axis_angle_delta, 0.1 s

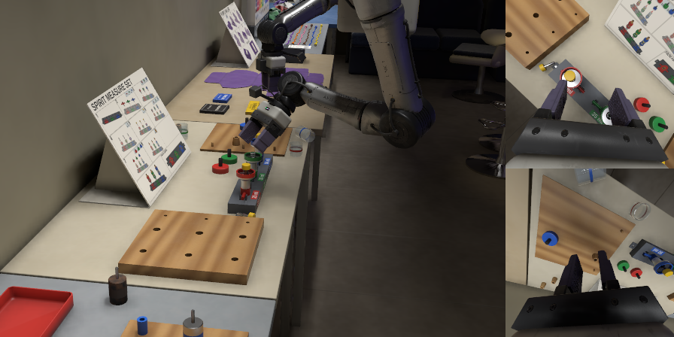R 297 -379 188, 0 0 -100, -58 81 0, 28. L 286 70 156, 56 40 -72, 59 -81 0, 68. Base. Camera 57 1659 701, 13 -92 -36, -99 -15 2

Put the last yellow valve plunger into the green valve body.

right position: 0.0 0.0 0.0
left position: -0.2 4.2 -0.2; rotation: -0.46 0.50 0.74 17.5
base: 0.0 0.0 0.0
